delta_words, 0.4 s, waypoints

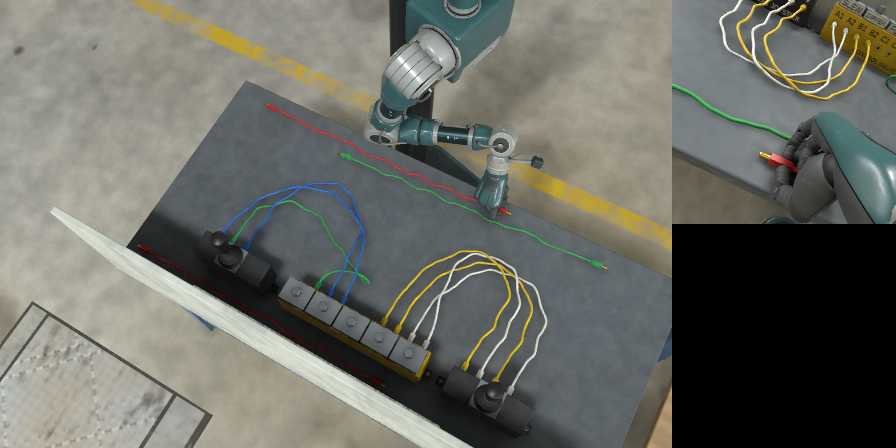R 307 1763 748, 23 97 -11, -50 2 -87, 1, tips 18 35 106, 18 58 108, 7 44 63, -10 42 56, -22 42 51. Base. Camera 1760, -8 92 38, 100 9 0

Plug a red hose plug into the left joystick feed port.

R left 1 up 16 near 1 cw 1 close 1t502521486i505479485m500500500r500500500l500500500 B500500500
